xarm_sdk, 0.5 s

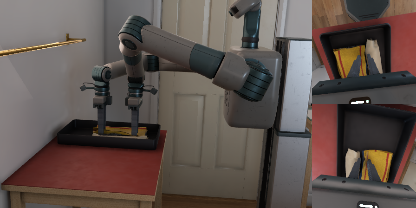R 669 -104 48, 0 0 -100, 1 -100 0, 26. L 516 -105 49, 0 0 -100, -1 100 0, 26. Base. Camera 279 1405 539, 9 -97 -23, -99 -10 3
right.set_servo_cartesian([669.2, -103.6, 48.5, 179.8, 0.0, 0.8])
right.set_gripper_position(173)
left.set_servo_cartesian([516.3, -105.1, 49.0, 179.8, 0.0, -179.2])
left.set_gripper_position(170)
base.move(0.0, 0.0, 0.0)

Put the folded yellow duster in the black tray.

right.set_servo_cartesian([669.4, -86.5, 84.3, 179.8, 0.0, 0.8])
right.set_gripper_position(220)
left.set_servo_cartesian([516.6, -88.7, 84.4, 179.8, 0.0, -179.2])
left.set_gripper_position(196)
base.move(-0.1, -0.1, 0.0)
